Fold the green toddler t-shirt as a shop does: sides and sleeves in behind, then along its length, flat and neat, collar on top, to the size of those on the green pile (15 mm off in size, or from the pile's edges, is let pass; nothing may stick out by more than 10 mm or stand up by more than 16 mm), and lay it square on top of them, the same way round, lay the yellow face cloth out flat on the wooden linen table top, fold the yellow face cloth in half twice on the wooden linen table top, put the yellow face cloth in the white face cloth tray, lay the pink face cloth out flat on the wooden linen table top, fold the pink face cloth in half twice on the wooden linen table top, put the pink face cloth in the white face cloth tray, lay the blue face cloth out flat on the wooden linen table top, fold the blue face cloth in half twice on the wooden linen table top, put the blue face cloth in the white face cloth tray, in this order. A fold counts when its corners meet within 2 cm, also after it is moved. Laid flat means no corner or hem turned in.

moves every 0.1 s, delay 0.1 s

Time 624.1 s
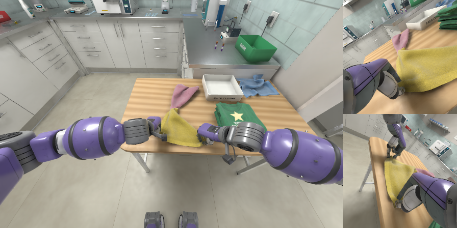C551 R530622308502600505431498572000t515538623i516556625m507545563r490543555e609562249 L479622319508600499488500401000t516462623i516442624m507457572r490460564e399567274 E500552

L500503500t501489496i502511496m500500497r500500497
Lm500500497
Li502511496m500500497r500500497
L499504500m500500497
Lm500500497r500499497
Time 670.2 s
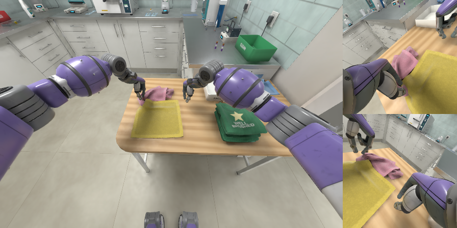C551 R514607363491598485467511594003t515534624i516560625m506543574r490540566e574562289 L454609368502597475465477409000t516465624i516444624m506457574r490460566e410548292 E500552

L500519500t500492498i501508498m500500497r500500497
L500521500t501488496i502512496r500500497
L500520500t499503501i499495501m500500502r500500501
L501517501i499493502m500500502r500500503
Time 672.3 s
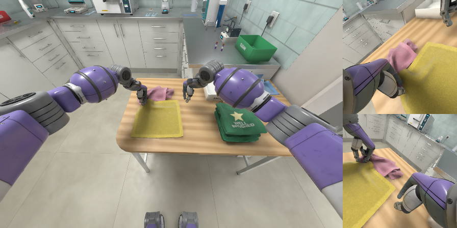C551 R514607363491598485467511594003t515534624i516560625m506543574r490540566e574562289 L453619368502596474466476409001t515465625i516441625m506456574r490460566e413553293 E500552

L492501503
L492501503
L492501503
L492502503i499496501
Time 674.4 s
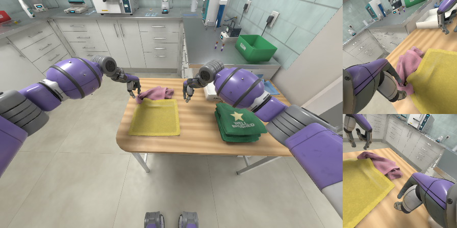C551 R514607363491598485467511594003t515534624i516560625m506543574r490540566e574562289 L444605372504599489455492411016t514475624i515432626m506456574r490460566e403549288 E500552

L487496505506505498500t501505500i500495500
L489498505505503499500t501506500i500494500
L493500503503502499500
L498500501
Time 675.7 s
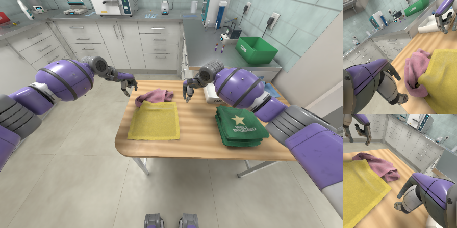C551 R514607363491598485467511594003t515534624i516560625m506543574r490540566e574562289 L439604375505600497450500413028t515483624i515424626m506456574r490460566e401550287 E500552

B517500499
hold
R500497496
hold
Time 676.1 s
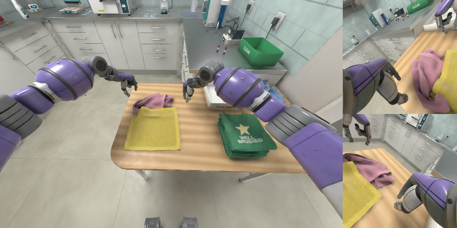C551 R514607363491598485467512594003t515534624i516560625m506543574r490540566e574561288 L439604374505600496450499413028t515483624i515424626m506456574r490460566e401550286 E500552

hold
hold
hold
hold
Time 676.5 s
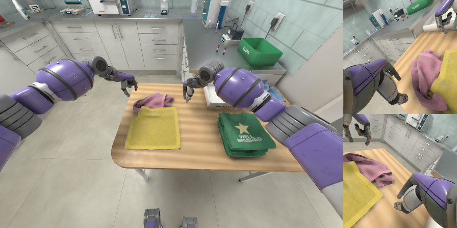C551 R515607363491598485467511594003t515534624i516560625m506543574r490540566e574562289 L439604374505600496450499413028t515483624i515424626m506456574r490460566e401550286 E500552

L502500492501504500500
L503501484502508499500
L503502477503512499500
L504503475503514499500
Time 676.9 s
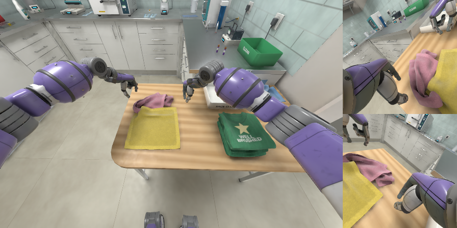C551 R514607363491598485467511594003t515534624i516560625m506543574r490540566e574562289 L440604371505600497446501416028t515483624i515424626m506456574r490460566e399550284 E500552

L505505475504517499500
L504507477504517498500
L503509481504518498500
L502511486504518499500
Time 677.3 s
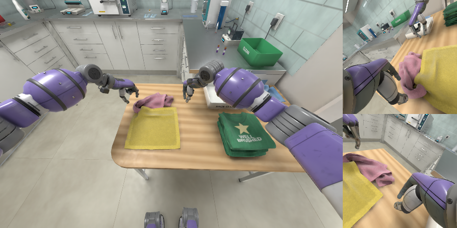C551 R514607363491598485467511594003t515534624i516560625m506543574r490540566e574562289 L441606362506600502429506430028t515483624i515424626m506456574r490460566e393553277 E500552

L501514491503516499500
L501517495502513499500
L501523498
L501528499501503500500
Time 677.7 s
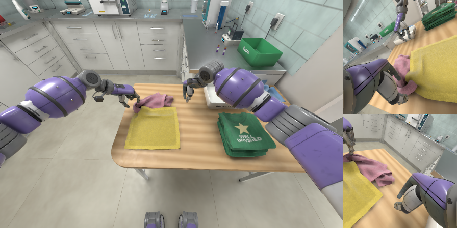C551 R515607363491598485467511594003t515534624i516560625m506543574r490540566e574562289 L442612357509599505415510448028t515483624i515424626m506456574r490460566e393557276 E500552

L500520500
hold
hold
hold
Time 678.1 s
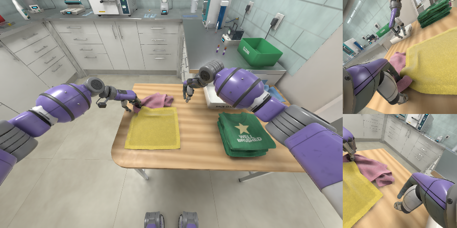C551 R515607363491598485467511594003t515534624i516560625m506543574r490540566e574562289 L442619357509599505414511451028t515483624i515424626m506456574r490460566e396560276 E500552

Lt500494500i500506500
L500501500
Lt500494500i500507500
Lt500495500i500507500
Li500507500
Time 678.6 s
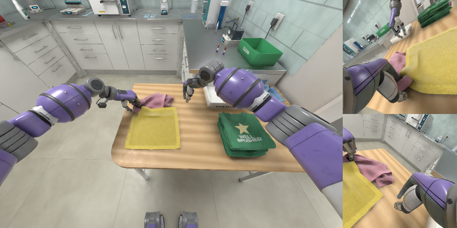C551 R515607363491598485467511594003t515534624i516560625m506543574r490540566e574562289 L442619357509599505414510450018t516476624i515430626m506457574r490460566e396560276 E500552

Lt499496500i500507500
Lt499496500i500508500
Lt500495500i501508500
Lt500495500i501508499
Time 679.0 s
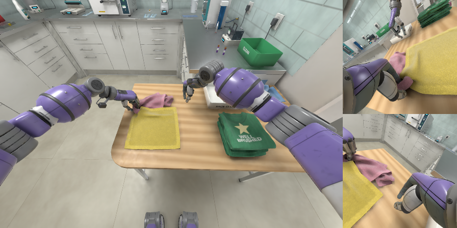C551 R515607363491598485467511594003t515534624i516560625m506543574r490540566e574562289 L442619357509599505414510450008t515471625i515440626m506457574r490460566e396560276 E500552

Lt500495500i501508499
Lt500494500i501507499
Lt500494500i501507499
Lt500492499i501507498
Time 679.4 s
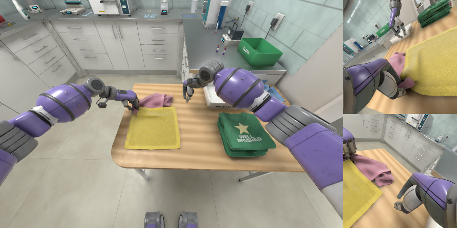C551 R515607363491598485467511594003t515534624i516560625m506543574r490540566e574562289 L442619357509599505414510450003t515468625i516445627m506457574r490460566e396560276 E500552

Lt500491499i500504499
Lt500492498i501508498
Lt501488496i502513496m500500498r500500498
Lt501483495i503518494m500500497r500500497
Lt501483495m500500497r500500497
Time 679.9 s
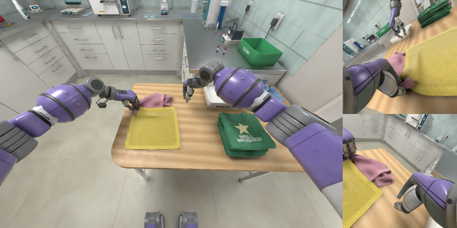C551 R515607363491598485467511594003t515534624i516560625m506543574r490540566e574562289 L442619357509599505414510450001t515467626i516445626m506457574r490460566e396560276 E500552

Lm500500497r500500497
Lm500500497r500500497
Lm500500497r500500497
Lm500500497r500500497
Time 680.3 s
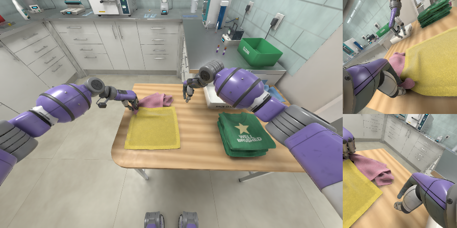C551 R515607363491598485467511594003t515534624i516560625m506543574r490540566e574562289 L442619357509599505414510450000t515467626i516447626m506456569r490460561e396560276 E500552

Lm500500497r500499497
Lm500500497r500499497
Lm500500497
L500499500500499501500r500499498
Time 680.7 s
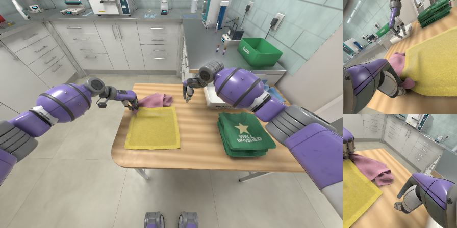C551 R515607363491598485467511594003t515534624i516560625m506543574r490540566e574562289 L442619357509599505414510450000t515467626i516447626m506456566r490459557e396560276 E500552

L500499499501496502500m500499498e494494498
L500498499501494503500r500499499
L500498499501493503500m500499499r500499500
L500497499502492503500
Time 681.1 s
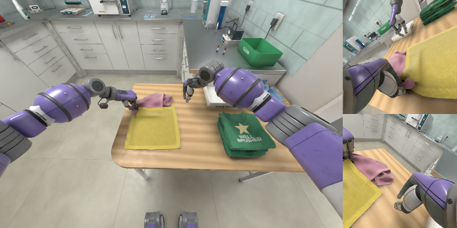C551 R515607363491598485467511594003t515534624i516560625m506543574r490540566e574562289 L442619357506600507417508446001t515467626i516447626m506455563r490458556e394559276 E500552

L501497499503491504500
L501497498502490505500
L501497498502490505500
L500497498502489506500
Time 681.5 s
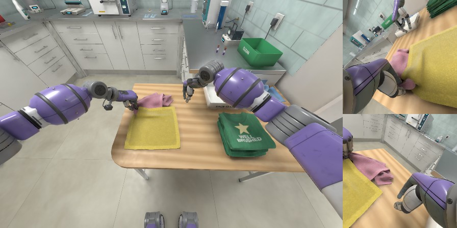C551 R515607363491598485467511594003t515534624i516560625m506543574r490540566e574562289 L442618357498600510424505435001t514467626i516447626m506455563r490457556e391557274 E500552

L500497498503488506500
L501497498503488506500
L501497498502488506500
L501496499502488506500
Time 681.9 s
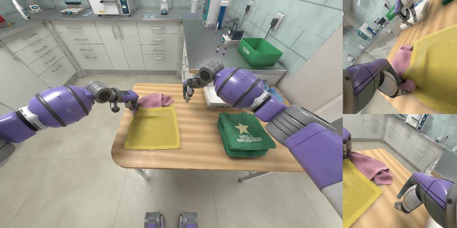C551 R515607363491598485467511594003t515534624i516560625m506543574r490540566e574562289 L442617356488599513435502424001t514467626i516447626m506455563r490457556e390556272 E500552

L501496499503488506500
L501497499503488506500
L501497499502489506500
L501497499502489505500
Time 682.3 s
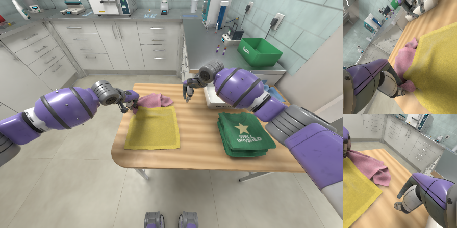C551 R515607363491598485467511594003t515534624i516560625m506543574r490540566e574562289 L442615356478597513448500414001t513467626i516448626m506455563r490457556e391557273 E500552

L501497499503489505500
L501498499502490505500
L500498499502492505500
L501498499501493504500
